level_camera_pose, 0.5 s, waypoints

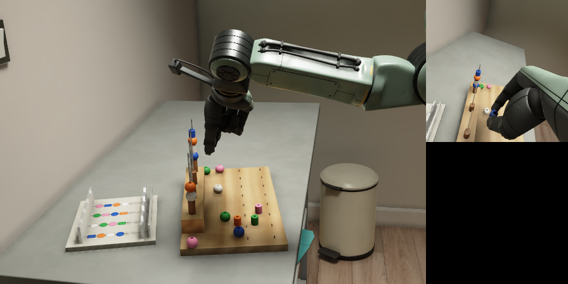R -21 399 1057, -29 95 11, 33 -1 94, 2, tips 20 40 148, 22 69 150, 8 54 77, -13 51 68. Camera 567, -2 35 94, 100 5 0
R495600514471595511533499594002t500500500i500500500m500500500r500500500

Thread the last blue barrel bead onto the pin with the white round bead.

R484590497470595504515500599000t501509498i501491497
